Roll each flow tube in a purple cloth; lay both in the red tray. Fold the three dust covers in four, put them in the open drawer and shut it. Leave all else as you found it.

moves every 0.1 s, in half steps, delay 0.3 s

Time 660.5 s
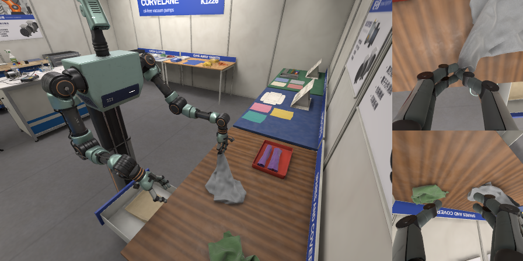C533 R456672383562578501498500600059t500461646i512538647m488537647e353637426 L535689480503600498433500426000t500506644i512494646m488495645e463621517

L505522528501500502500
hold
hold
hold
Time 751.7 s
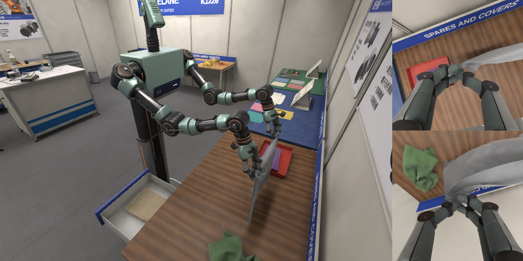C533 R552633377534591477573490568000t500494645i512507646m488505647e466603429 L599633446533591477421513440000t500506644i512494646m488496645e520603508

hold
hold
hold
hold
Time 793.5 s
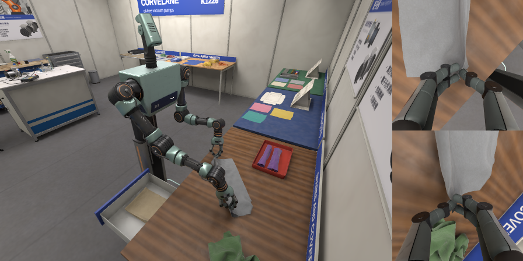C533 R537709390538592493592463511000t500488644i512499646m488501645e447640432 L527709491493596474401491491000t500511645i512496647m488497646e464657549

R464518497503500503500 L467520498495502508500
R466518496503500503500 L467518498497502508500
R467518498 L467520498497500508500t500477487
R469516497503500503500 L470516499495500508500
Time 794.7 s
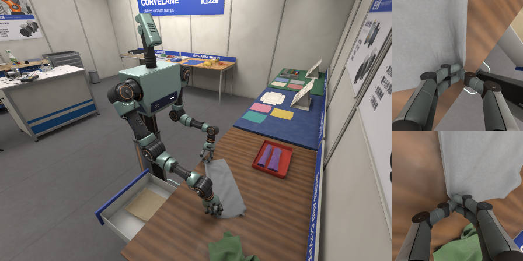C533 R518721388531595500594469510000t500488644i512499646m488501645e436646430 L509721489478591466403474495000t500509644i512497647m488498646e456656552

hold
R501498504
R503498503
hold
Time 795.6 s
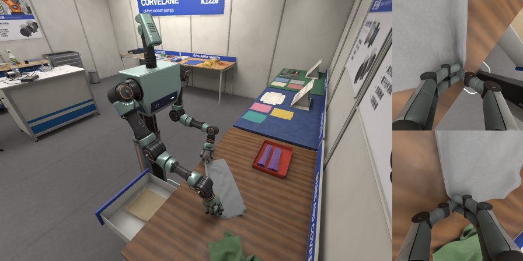C533 R519721388531595500595469510000t500488644i512499646m488501645e437645430 L509721489478591466403474495000t500509644i512497647m488498646e456656552

Rt500492501i500519501m500518501 Lt500511501i500485499m500484500
Rt500489502i500520501m500519502 Lt500514502i500484500m500483501
Rm500515502 Lt500513502i500486501
Ri500507501m500506501 Lt500505501i500494501m500494501
Ri500502500
hold
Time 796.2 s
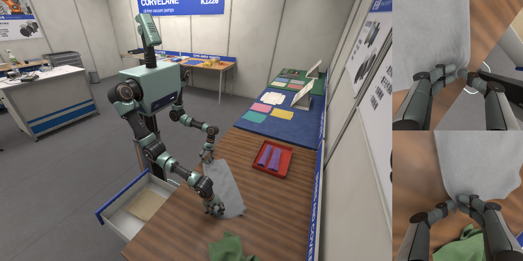C533 R519721388531595500595469510014t500483644i512514646m488514646e437645430 L509721489478591466403474495014t500516645i512486646m488486646e456656552

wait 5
R495472491t500492500i500508500m500508500 L493474509t500508500i500492500m500492500
R494446485t500489500i500511500m500511500 L491448516t500511500i500489500m500488500
R510440494i500510500 L506438510499498496500
R529442504499500498500 L524440501497498493500
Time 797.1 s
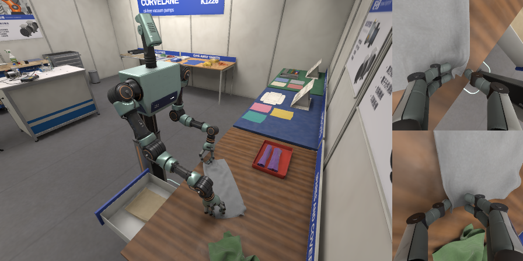C533 R519720388531595500595469510025t500478646i512520646m488521647e437645430 L509720489478591466404474495025t500522646i512479647m488480647e456656552

R540442510 L535442497495498491500
R539446511 L537444496494498490500
R538446509499500498500 L535442497496498489500
R536446510 L533442498496498491500
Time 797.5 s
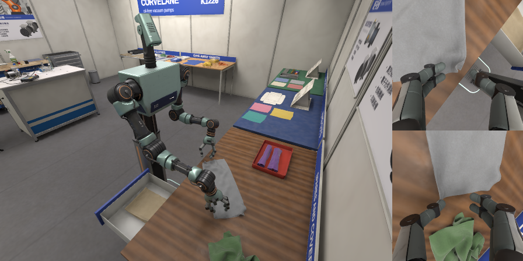C533 R523707386532595500594468510046t500468646i512531646m488531647e437645430 L512707490482592465403478494046t500532646i512469647m488469647e455656554

R536444510497500499500 L532442498496498491500
R537446511 L533444496494498490500
R539446511499502498500 L535442495494496490500
R538446509499500498500 L533442498496498491500
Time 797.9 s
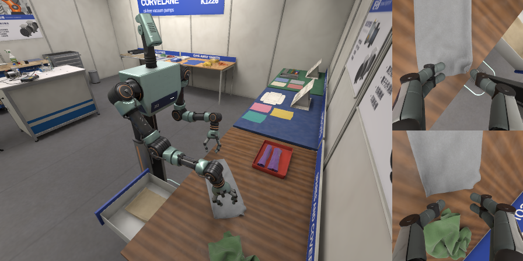C533 R532696388533595499594468511047t500468646i512531646m488531647e444641431 L520695489489592461401485493047t500532646i512469647m488468647e460656555

R536446510499500498500 L533442498496498491500
R533448508499500498500 L531448497496498489500
R522466507 L519466499
hold
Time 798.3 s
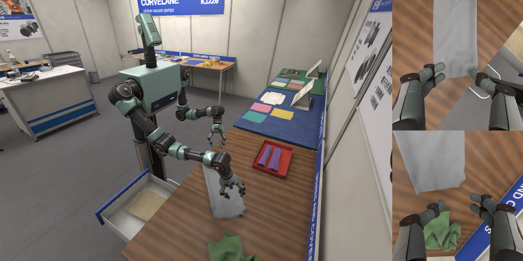C533 R540684390533594498594467511047t500468646i512531646m488531647e451636431 L528682488497591458401493491047t500532646i512469647m488468647e467657556

hold
R496498500
hold
hold
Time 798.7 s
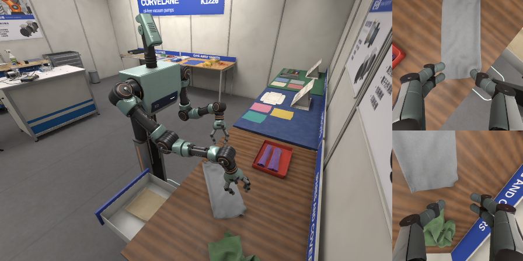C533 R545679391534594498594466511047t500468646i512531646m488531647e455632431 L532676488501590456400497491047t500532646i512469647m488468647e473656556

R496498500
hold
hold
hold
R496498501496486501500 L507498491502502499500
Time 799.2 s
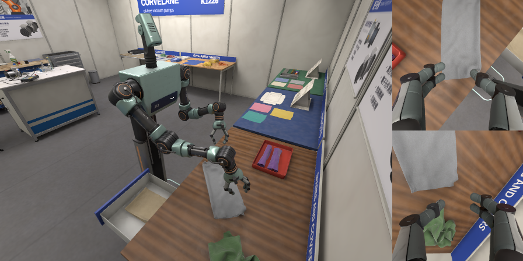C533 R544679391534594498594466511047t500468646i512531646m488531647e455633431 L532677488501590456400497491047t500532646i512469647m488468647e472656556

R496498501495472504500 L517498483505506496500
R496498501493466505500 L519496478507508495500
R496496501493464505500 L519498478507508497500
R497496503496464506500 L520498479507508495500
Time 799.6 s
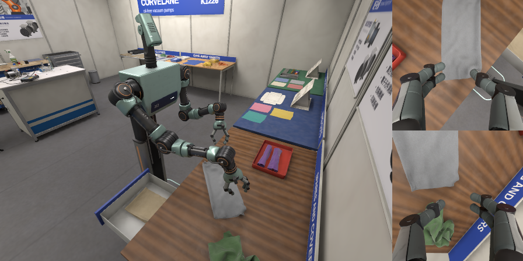C533 R544679391533594499593467518047t500468646i512531646m488531647e455633431 L533676487501590457400497492047t500532646i512469647m488468647e473657555

R497496503496466506500 L519496482507508495500
R495496504493466505500 L518496480505508496500
R495496504493466505500 L518498480505508496500
R495496504494466507500 L519498482507508495500
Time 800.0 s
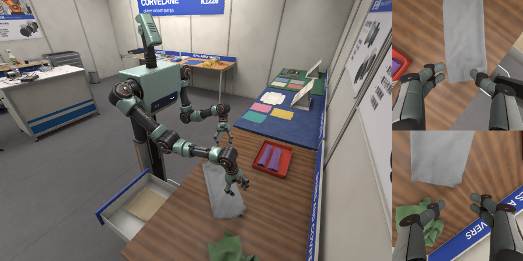C533 R544679391529596504586473543047t500468646i512531646m488531647e457630429 L538676482501593462400501498047t500532646i512469647m488468647e476656545

R497496503493466505500 L520498479507508495500
R497496503495466504500 L520498479507508495500
R495498504496464506500 L520498479507508497500
R497496503494466507500 L518496480507508497500
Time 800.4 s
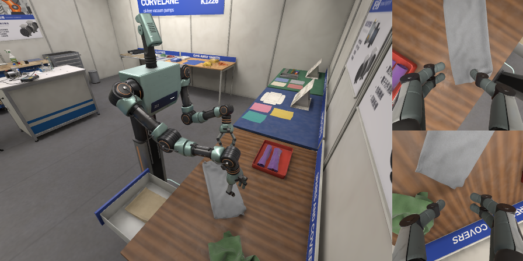C533 R543678392523597506572479566047t500468646i512531646m488531647e459627427 L542676477502594466400503505047t500532646i512469647m488468647e480655537

R497496503493466505500 L518496480507508495500
R495494504493466505500 L520498479505508496500
R493496505493466505500 L521498481505506496500
R495496504493466505500 L519498482507506495500
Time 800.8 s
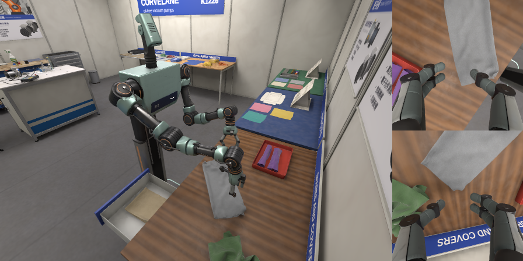C533 R543678393517598507553484583047t500468646i512531646m488531647e461623426 L547676473502596472401505511047t500532646i512469647m488468647e484652530

R497496503494466507500 L518496480507508495500
R495498504494466507500 L520496479507508495500
R495498504495466504500 L520498479507508495500
R496496506495466504500 L518498480505508496500
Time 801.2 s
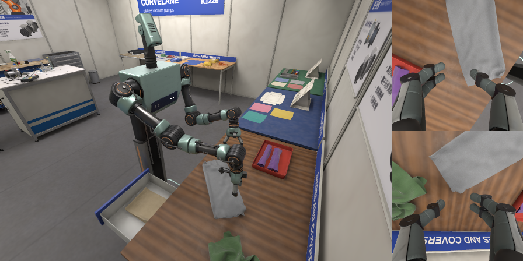C533 R542678393512599506530490595047t500468646i512531646m488531647e463621426 L552676468503597476402507517047t500532646i512469647m488468647e487649524

R496496506494466507500 L518498480505508496500
R496496506494464507500 L519498482507508495500
R495496504493466505500 L519498482507508495500
R495496504493466505500 L518496480507508495500
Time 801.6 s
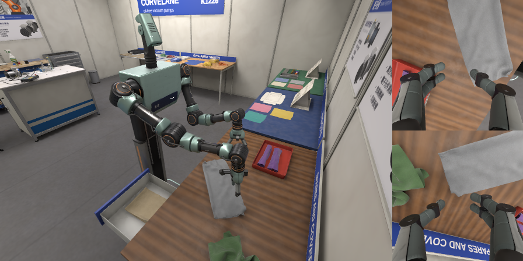C533 R542678393506600505504495600047t500468646i512531646m488531647e466618426 L557676464505598480403509524047t500532646i512469647m488468647e491646518

R496496506495466504500 L517496478505508496500
R495494510497466503500 L514498475506510498500
R496496517498468501500 L506498472507512502500
R496496519500470500500 L504496471508512503500
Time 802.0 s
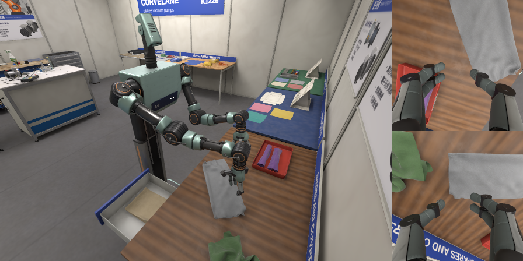C533 R541678394501600501477499597047t500468646i512531646m488531647e468615427 L561676459507599485405511530047t500532646i512469647m488468647e495642514

R495496519500470500500 L505496468507514502500
R494494517500470500500 L505498470507514502500
R496496519500470500500 L504498471507514502500
R496494519500468500500 L505496468507514502500
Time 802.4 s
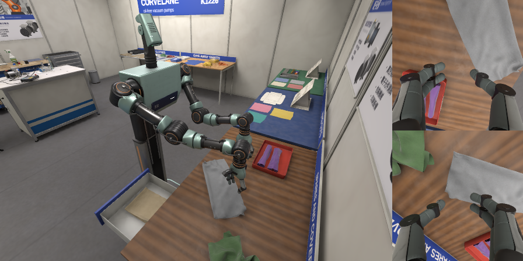C533 R541677397500600500454500589047t500468646i512531646m488531647e468616429 L563676453504599490408508539047t500532646i512469647m488468647e500636508

R496496519500470500500 L505496468508514503500
R496496519500470500500 L505496468508514503500
R498496516500472500500 L504498473507512502500
R498496511500482500500 L502498484
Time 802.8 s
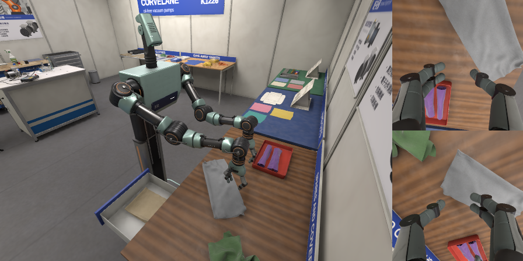C533 R541677401500600500435500576047t500468646i512531646m488531647e467618432 L565676445502600496413504549047t500532646i512469647m488468647e504629503

L497496497500502500500
hold
L497498503
hold
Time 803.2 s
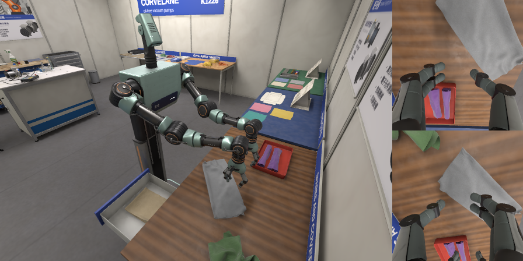C533 R541676403500600500423500564047t500468646i512531646m488531647e467620434 L566676440500600500417500555047t500532646i512469647m488468647e510619498

R496498501
hold
hold
hold
L495496504
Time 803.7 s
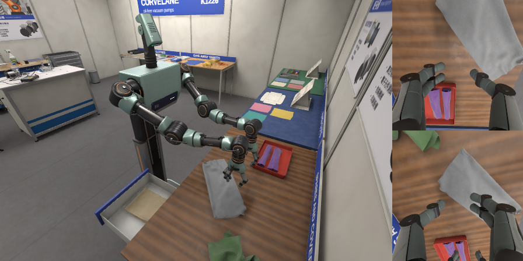C533 R541676403500600500423500564047t500468646i512531646m488531647e467620434 L566676440500600500417500555047t500532646i512469647m488468647e510619498

R495496504 L496496506
L497496503
hold
hold
hold
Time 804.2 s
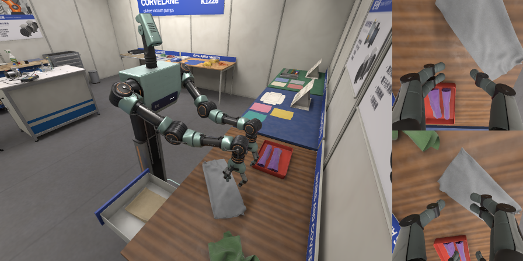C533 R541676404500600500423500564047t500468646i512531646m488531647e467620434 L566676441500600500417500555047t500532646i512469647m488468647e509620498

B500502498
B498508493
B496516485
B495524476
B493532469
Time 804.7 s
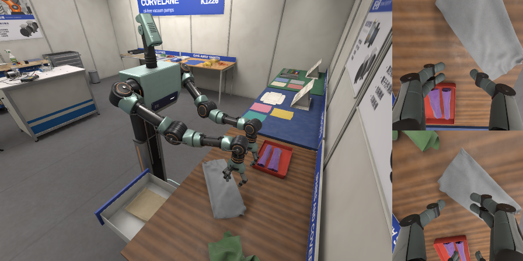C533 R541676403500600501424500565047t500468646i512531646m488531647e467620434 L566676440500600500417500556047t500532646i512469647m488468647e510620498

B492540463
B490547455
B490552450
B489557445
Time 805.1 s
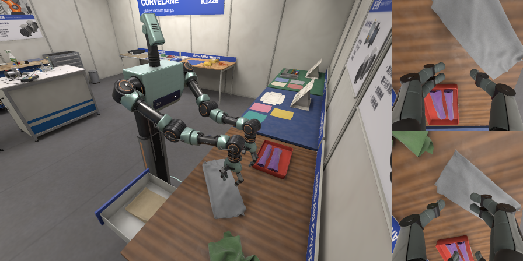C533 R536676405500600501429500570047t500468646i512531646m488531647e465620441 L564676440500600500422500562047t500532646i512469647m488468647e512620501

B489562440
B488565437
B488568435
B488568435
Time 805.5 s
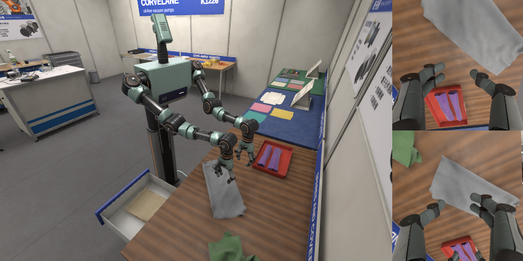C533 R527676410500600501441500581047t500468646i512531646m488531647e464620456 L561676440500600500433500574047t500532646i512469647m488468647e519620509

B488569434
B488565437
B488564439
B488560442
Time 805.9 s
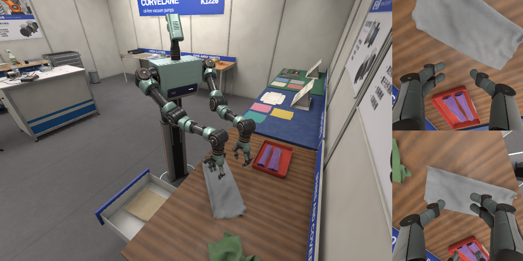C533 R518676419500600500459500591047t500468646i512531646m488531647e465620476 L557676442500600500449500586047t500532646i512469647m488468647e530620516

B489557445
B490552450
B491547455
B492539462
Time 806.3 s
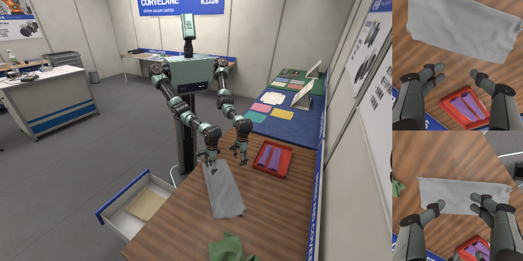C533 R512676428500600500476500597047t500468646i512531646m488531647e470620494 L554676443500600500466500594047t500532646i512469647m488468647e541619522

B493532469
B495524476
B497516484
B498508492
